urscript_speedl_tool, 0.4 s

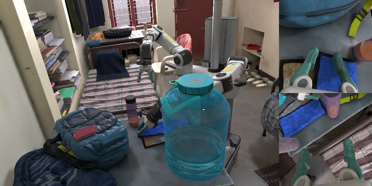R -19 512 1163, -12 85 -51, -97 0 24, 72. L -68 671 896, -69 73 4, 4 -1 100, 30. Camera 717, -5 45 89, 99 11 0

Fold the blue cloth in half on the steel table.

speedl(in_tool([0.000, 0.000, 0.000, 0.00, 0.00, 0.00]), a=5) # right
rq_move(0) # right
speedl(in_tool([0.008, -0.005, 0.011, 0.02, -0.01, -0.02]), a=5) # left
rq_move(149) # left
